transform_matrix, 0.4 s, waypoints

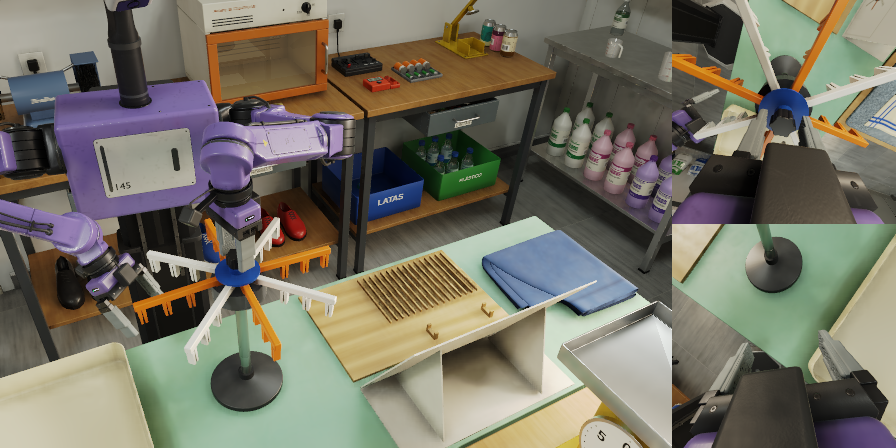R 391 -61 130, 35 44 -83, 78 -62 -1, 94. L 524 115 347, -1 0 -100, 93 38 0, 46. Base. Camera 1311 -13 1006, -74 29 -60, 34 94 3
right matrix: 0.520 0.781 0.345 0.391 0.645 -0.625 0.440 -0.061 0.559 -0.006 -0.829 0.130; gripper: 0.094
left matrix: -0.377 0.926 -0.005 0.524 0.926 0.377 0.001 0.115 0.002 -0.004 -1.000 0.347; gripper: 0.046
base: 0.000 0.000 0.000

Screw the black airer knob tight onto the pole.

right matrix: 0.520 0.781 0.346 0.391 0.645 -0.625 0.440 -0.061 0.559 -0.006 -0.829 0.130
left matrix: -0.986 0.169 -0.006 0.523 0.169 0.986 0.001 0.114 0.006 0.000 -1.000 0.347
